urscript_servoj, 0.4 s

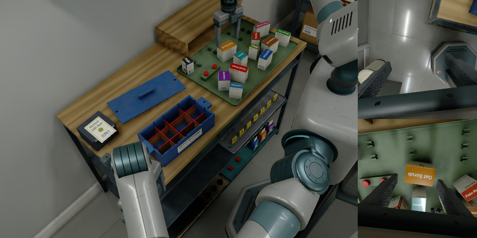R joints 103 70 -107 104 -86 85 64, 544 -468 109, -1 1 -100, -51 -86 0, 93. L joints 118 82 -91 126 -70 109 -128, 391 448 272, 0 0 -100, 9 -100 0, 128. Torso joints 653. Base. Camera 116 669 1087, 34 -51 -79, -88 -47 -8
servoj([1.8007, 1.2135, -1.8657, 1.8211, -1.5034, 1.4753, 1.1252]) # right
rq_move(70) # right
servoj([2.0558, 1.4286, -1.5809, 2.1989, -1.2283, 1.9038, -2.2285]) # left
rq_move(0) # left
set_torso([0.653])
set_base([0.000, 0.000, 0.0000])

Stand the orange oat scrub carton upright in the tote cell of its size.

servoj([1.8125, 1.2203, -1.9090, 1.8143, -1.5169, 1.4451, 1.1124]) # right
servoj([2.0587, 1.4268, -1.5786, 2.1971, -1.2250, 1.9078, -2.2271]) # left
set_torso([0.651])
set_base([0.000, 0.000, 0.0005])
